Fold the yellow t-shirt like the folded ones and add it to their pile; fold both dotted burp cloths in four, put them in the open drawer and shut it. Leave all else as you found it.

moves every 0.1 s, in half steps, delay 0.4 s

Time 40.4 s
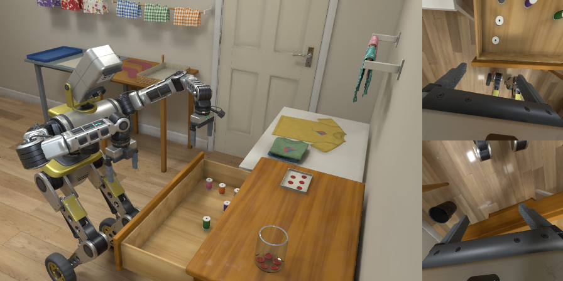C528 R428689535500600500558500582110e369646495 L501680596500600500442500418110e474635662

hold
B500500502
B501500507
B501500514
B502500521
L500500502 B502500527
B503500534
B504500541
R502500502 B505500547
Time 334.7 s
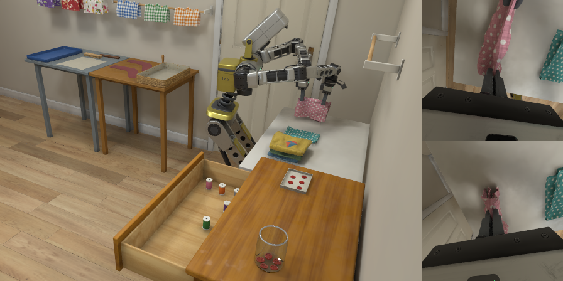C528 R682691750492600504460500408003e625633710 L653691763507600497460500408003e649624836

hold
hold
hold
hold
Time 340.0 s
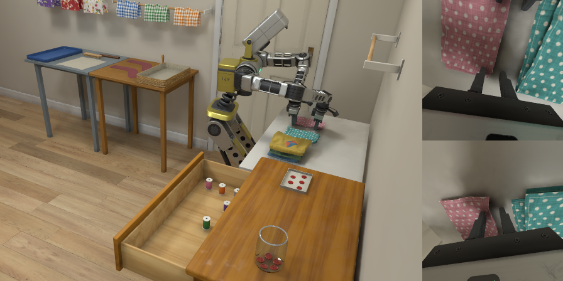C528 R667716718501597522461521410030e612642662 L638716731516597516461521410031e650635786

R497488495e503484505 L497488495
Re500496500
R500500500
hold
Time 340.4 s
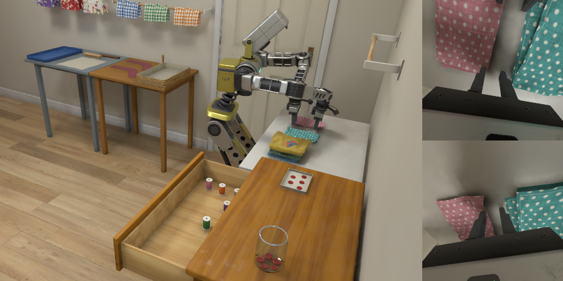C528 R665713715498599516460514409030e612638663 L636713728513599510461514409031e650634787

hold
hold
R500500502
hold
hold
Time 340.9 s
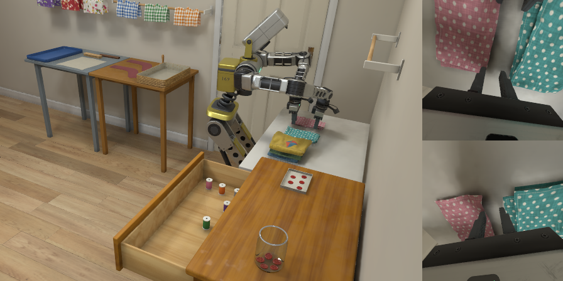C528 R665712715498599516460514409030e612638663 L636712728513599510461514409031e651634788

hold
R500488500497500503503 L498488498498500500503
R500472500495500503507 L497472497496500501507
R502456498495500503500 L498458498494502501500
R501448496493500504505 L496450499492502502504
R503444495493500504500 L496444499490500502500e499464523
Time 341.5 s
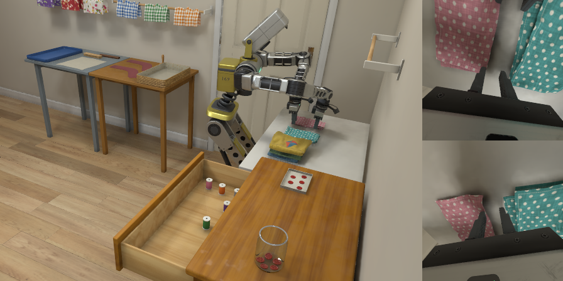C528 R665712715498599516460514409030e613637663 L636712728513599509461514409033e651633788

R503442497493500504504 L494442501493500504504e499466525
R506442499493500504500 L495442503493500504500
R507444503493500504500 L497444505493500504503
R507452503493500504500 L499452506495500503500
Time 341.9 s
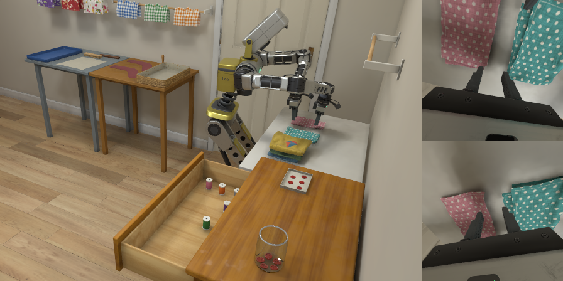C528 R665703715495599511460508409042e613632665 L636703728512599504460509409042e651628792

R507460503494500501504 L499460506497500503500
R507468503496500501500 L499470506496500501500
R503478503 L499476504
R502488502
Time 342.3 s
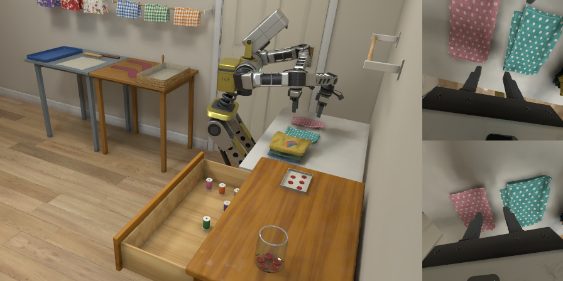C528 R667691715493600506460503408046e614626669 L635691728509600499460503408049e651623797

R500496500498500500500 L500496500500500502500
R500500500 L500500500
hold
hold
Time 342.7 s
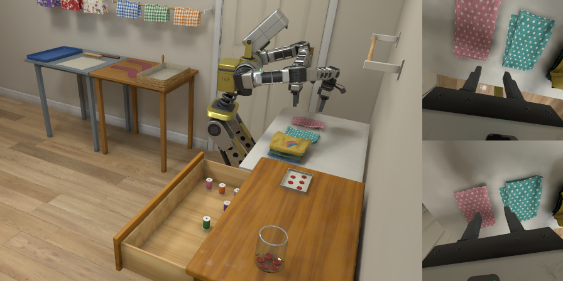C528 R668685715492600504460500408050e614624671 L635685730509600496460500408049e651620800

hold
R500502498
hold
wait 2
R493500487502492500500 L507500513498492500500
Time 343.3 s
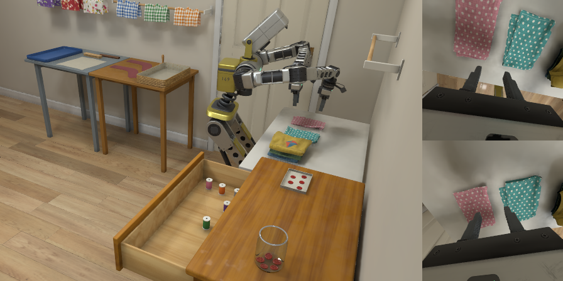C528 R668685715492600503460499408050e614624671 L634685730508600497460500408049e651621800

R484500473502484498500 L512500528498484502503
R476500458501476496500 L520502543499476504500
R471502451501470494500 L526504552499470506500
R466504450503468495500 L526504554499468506500
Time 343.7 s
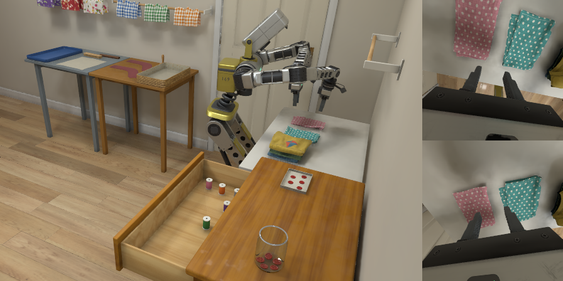C528 R667685714492600503462500408050e614624670 L635685731508600496462499408049e651621801

R467504452503468495503 L526504552499466506500
R468506456501466494500 L523506546499466506500e497498552
R469506462501466494500 L521508540499468506500
R468506468501468496500 L520508534499468504500
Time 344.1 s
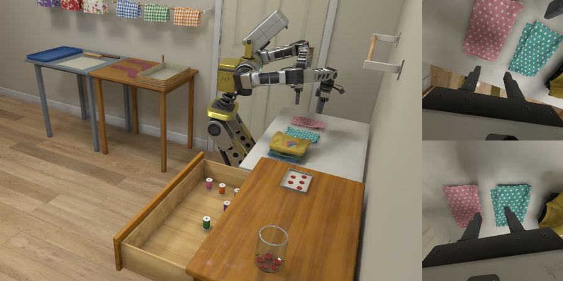C528 R661685705495600503481502402050e607624659 L640685740505600496481497402052e652622813

R472506474503468495500 L519508529499468504503
R475508481503466495500 L515508521499468504500
R479510486501466496500 L509508514499466506500
R480510494501468496500 L508510507499466506500
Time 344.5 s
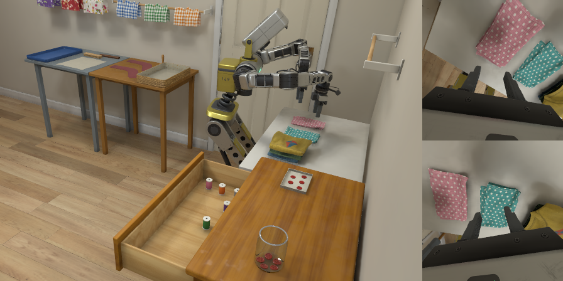C528 R654686696499600503506503400050e598626650 L644687749501600496506496400052e652622823

R480510500501468496500e483502487 L506510501499466504500
R480512502501468496500e486500491 L503512497498468502500
R480514504502466498500 L503514495498468502500
R479516507502466498500 L505516495499466504500
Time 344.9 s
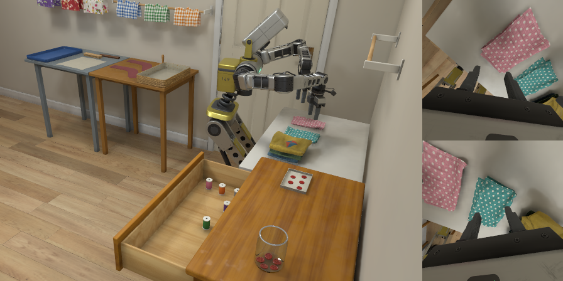C528 R650688693502600505530504405053e593628646 L647688753498600495530496405055e652624827

R477518509502466498503 L507518492499466504500
R475520510501468496500 L507520492498468502500
R474522510499468496500 L506522490500468502500
R472524510500468498500 L504524489500466502500
